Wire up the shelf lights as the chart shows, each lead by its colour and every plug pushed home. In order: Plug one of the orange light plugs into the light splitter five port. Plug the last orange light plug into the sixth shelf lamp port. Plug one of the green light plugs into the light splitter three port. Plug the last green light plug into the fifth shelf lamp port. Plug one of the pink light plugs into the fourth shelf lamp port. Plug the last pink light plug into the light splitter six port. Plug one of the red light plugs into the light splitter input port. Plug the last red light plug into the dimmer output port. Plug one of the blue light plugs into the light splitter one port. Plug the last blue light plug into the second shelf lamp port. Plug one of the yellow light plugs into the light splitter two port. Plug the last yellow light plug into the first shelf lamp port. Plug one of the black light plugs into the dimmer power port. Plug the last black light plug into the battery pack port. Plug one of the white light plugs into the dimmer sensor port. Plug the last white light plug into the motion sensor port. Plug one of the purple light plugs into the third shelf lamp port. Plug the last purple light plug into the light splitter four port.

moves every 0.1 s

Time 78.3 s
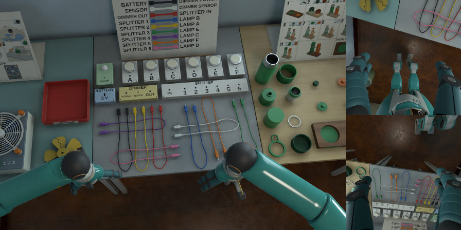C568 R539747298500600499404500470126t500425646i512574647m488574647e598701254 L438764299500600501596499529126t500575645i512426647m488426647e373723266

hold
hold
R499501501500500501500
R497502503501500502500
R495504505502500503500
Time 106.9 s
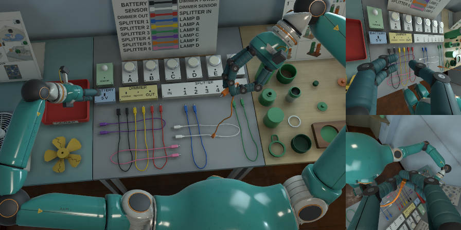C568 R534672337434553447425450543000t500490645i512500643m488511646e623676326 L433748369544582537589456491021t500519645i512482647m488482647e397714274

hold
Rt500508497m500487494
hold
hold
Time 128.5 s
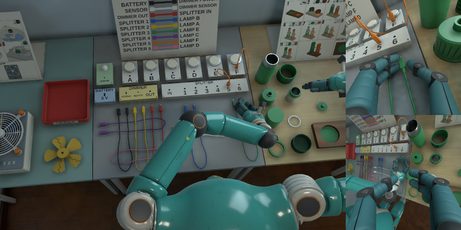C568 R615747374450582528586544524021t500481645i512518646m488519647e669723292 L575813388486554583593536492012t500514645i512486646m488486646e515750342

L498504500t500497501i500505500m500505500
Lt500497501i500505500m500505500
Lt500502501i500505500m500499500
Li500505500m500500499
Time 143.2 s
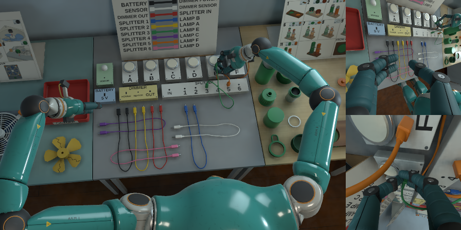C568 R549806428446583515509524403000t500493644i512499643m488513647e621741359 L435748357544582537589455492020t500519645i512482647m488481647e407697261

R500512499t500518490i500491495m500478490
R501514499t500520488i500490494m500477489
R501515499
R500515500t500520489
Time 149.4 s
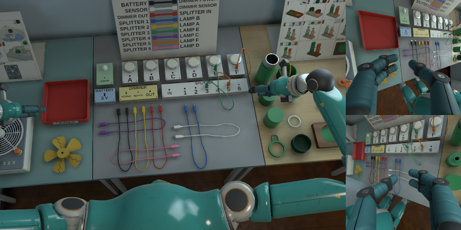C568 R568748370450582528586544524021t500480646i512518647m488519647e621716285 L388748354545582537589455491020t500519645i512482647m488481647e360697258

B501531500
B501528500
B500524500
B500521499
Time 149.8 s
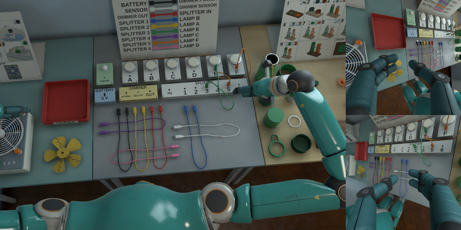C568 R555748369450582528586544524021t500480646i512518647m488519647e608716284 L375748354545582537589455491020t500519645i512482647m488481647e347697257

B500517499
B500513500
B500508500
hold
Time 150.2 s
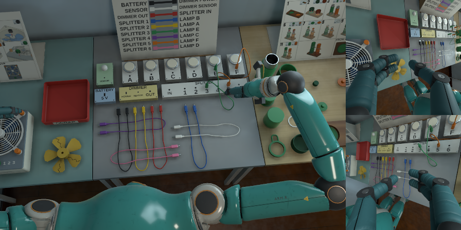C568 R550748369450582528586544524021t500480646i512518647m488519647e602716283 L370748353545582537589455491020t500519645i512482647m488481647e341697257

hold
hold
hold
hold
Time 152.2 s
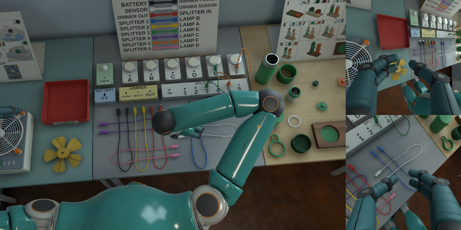C568 R516777347546586523578474442021t500480646i512518647m488519647e562715346 L370748353544582537589455491020t500519645i512482647m488481647e341697257

R470531482506518482500e408488529
R471533483506517483500e407491516
R473536483507516483500e406498505
R475538484507514484500e410508496
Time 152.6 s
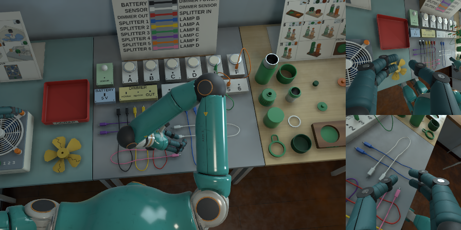C568 R505788340569570517555464424021t500480646i512518647m488519647e520711354 L370748353544582537589455491020t500519645i512482647m488481647e341697257

R480539487506511487500e425515491
R485537491504507491500e446521492
R491529495502503496500
R496520498
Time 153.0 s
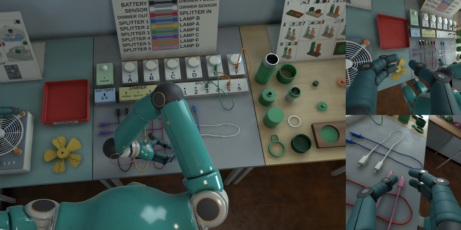C568 R498806335584554511535462414021t500480646i512518647m488519647e495720351 L370749353545582537589455491020t500519645i512482647m488481647e341698257

R499510500500500501500
hold
hold
hold
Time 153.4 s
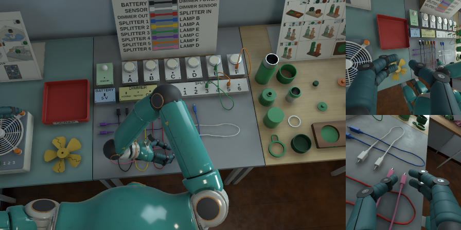C568 R497808335583554511536463414021t500480646i512518647m488519647e495722351 L370748353545582537589455491020t500519645i512482647m488481647e341698257

R501504498
R502508496500501501500t500501500
R502510497t500504499i500497499m500497499
R501510499t500504500i500497500m500497500
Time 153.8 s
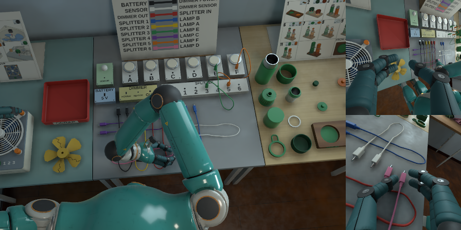C568 R498811334583555510535463414020t500481645i512518646m488518646e495724352 L370748353545582537589455491020t500519645i512482647m488481647e341698257

R502510500t500505500i500495500m500495500
R503508500t500504500
R503505500t500505500i500495500m500495500
R501502500t500504500i500495500m500495500
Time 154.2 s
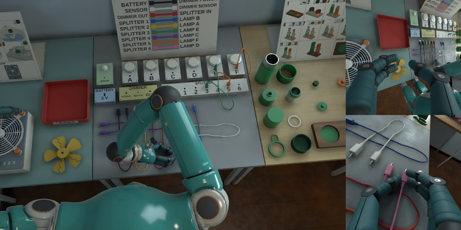C568 R499814334583555510535463414007t500489645i512512647m488513647e494726352 L370748353545582537589455491020t500519645i512482647m488481647e341698257

Rt500504501i500495500m500495500
Rt500498501i500495500m500501500
Ri500495500
Rt500502499i500499500m500496499
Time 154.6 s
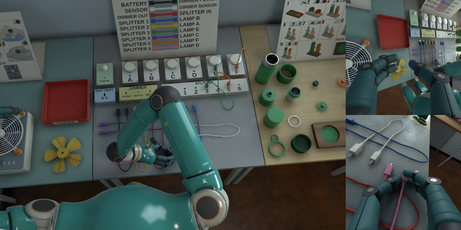C568 R499814334583555510535463414004t500489645i512507647m488514647e494726352 L370748353545582537589455491020t500519645i512482647m488481647e341698257

Rt500511496i500494497m500488496
Rt500520490i500488493m500481492
Rt500524487i500484491m500478490
Rt500521487i500488493m500477489
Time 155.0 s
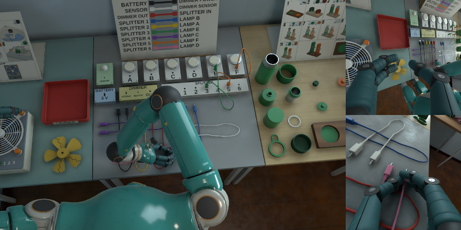C568 R499814334583555510535463414000t500494644i512500643m488513647e494727352 L370748353545582537589455491020t500519645i512482647m488481647e341698257

R500499500t500520489m500476489
R501496500i500491495
R501488501t500517491i500493497m500477490
R502479504500500501500t500511495i500497499m500482493
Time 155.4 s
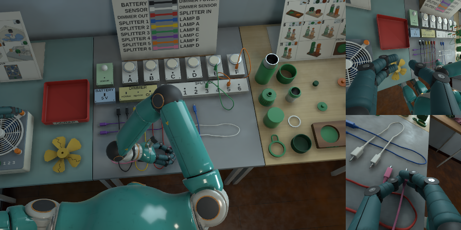C568 R499811334583555510535463414000t500494644i512500643m488514647e495724352 L370748353545582537589455491020t500519645i512482647m488481647e341698257

R505470512501501506500t500507497i500501500m500486494
R508465521503501511500
R512465530504502517500
R515467535504502521500
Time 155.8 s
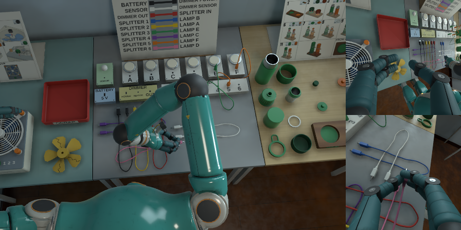C568 R503796345570571511540475412000t500493645i512502643m488514647e513708352 L370748353545581537589455491020t500519645i512482647m488481647e341698257

R516472539504503523500
R516478541504504524500e577478483
R516482543504504525500
R516485544503504525500t500509496i500497499m500485494
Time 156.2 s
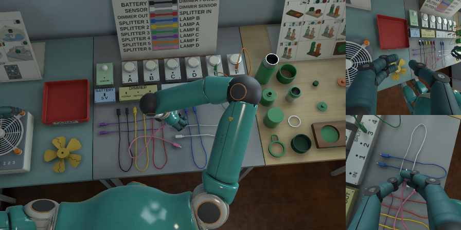C568 R508788361544589512541492409000t500493645i512502643m488514647e546698345 L370748353545581537589455491020t500519645i512482647m488481647e341697257

R517489545502505525500
R517490546502505524500
R516493547501505524500
R516496547500505524500t500511494i500496498m500482492e532517485
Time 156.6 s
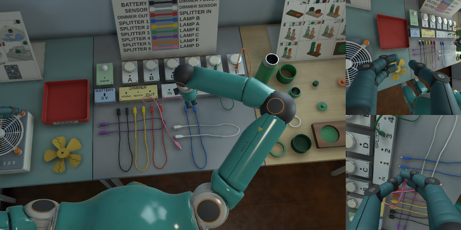C568 R515784381510599512533508406000t500493645i512501643m488514647e570705336 L370748353545582537589455491020t500519645i512482647m488481647e341697257

R516499547500505524500t500514493i500494497m500481491e523517490
R515501548499505524500t500516491i500493496m500479490e515520497
R515504549498505524500t500518490i500491495m500477489e507523505
R515508548498504523500t500520489i500490495m500475488
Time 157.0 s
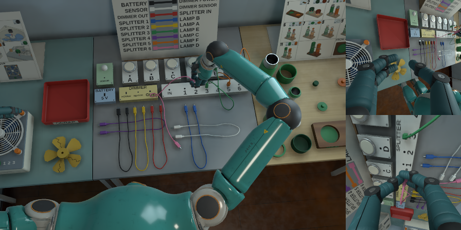C568 R522785404471595510519516403000t500494644i512499642m488513647e576713335 L370748353545582537589455491020t500519645i512482647m488481647e341697257

R513513547498504522500
R512519545497504520500
R510525539498503515500
R507530531499502510500
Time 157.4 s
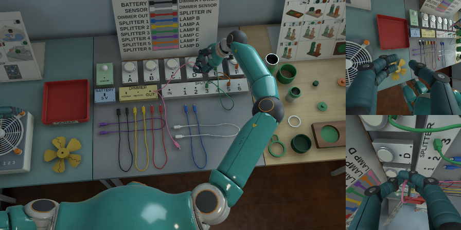C568 R526794422447585508510516402000t500494644i512499642m488513647e571729344 L370748353544582537589455491020t500519645i512482647m488481647e341697257

R503527519500501505500
R501521508t500517491i500493496
R501511502t500515492i500494497m500477489
Rt500509496i500499499m500482492
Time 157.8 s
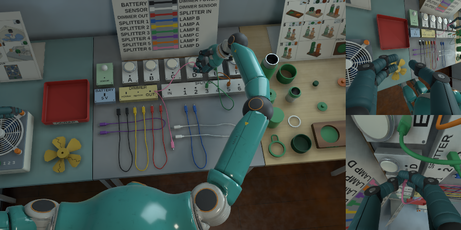C568 R526802426445583508509516402000t500494644i512499643m488513647e565737348 L370748353545582537589455491020t500519645i512482647m488481647e341697257

Rt500506498i500501501m500484494
hold
R500501500
R499503500502500502500
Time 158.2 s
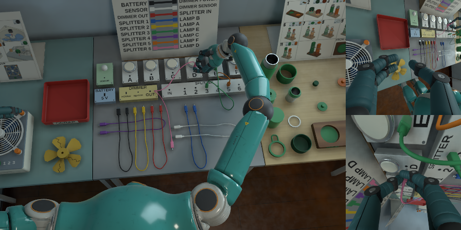C568 R526802426445583509509517402000t500492645i512500644m488513648e565737348 L370748353545582537589455491020t500519645i512482647m488481647e341697257

R499506500504500503500t500509496i500499499m500485493
R500506500503500502500
R500506501
R499506501
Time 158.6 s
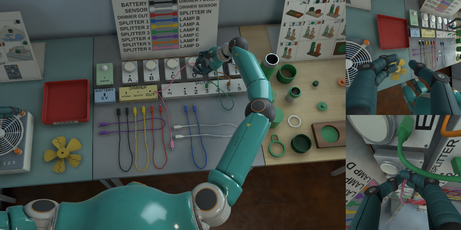C568 R526804426443581512509520402000t500492645i512500643m488513647e567739347 L370748353545582537589455491020t500519645i512482647m488481647e341697257

R500505500
R500506499t500511495i500497499m500484493
R500507499t500513493i500496498m500482492
R500509499t500516492i500494497m500480491
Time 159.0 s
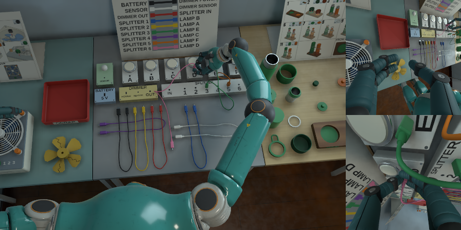C568 R526805426442581512508521402000t500492645i512500643m488513647e567740347 L370748353545582537589455491020t500519645i512482647m488481647e341697257

R500512500t500518491i500493496m500478490
R500513500t500519489i500491495m500476488
R500515499t500520489i500491495
R499515499m500476488
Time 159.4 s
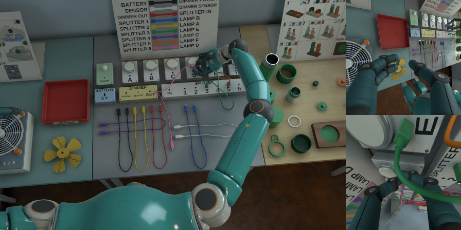C568 R526807426442580512508521403000t500493644i512498642m488513647e567741348 L370748353545582537589455491020t500519645i512482647m488481647e341697257

R500511499t500522487m500478490
R500505499
R500499499
R500498500
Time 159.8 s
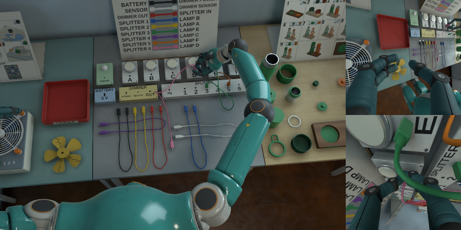C568 R526807426442581512509520402000t500494644i512498642m488513647e567741347 L370748353545582537589455491020t500519645i512482647m488481647e341697257

R500498500
Rt500516491i500495497m500480491
Rt500512494i500499499m500484493
Rt500511495i500498499m500486495
R500499500t500504498i500499499m500494498
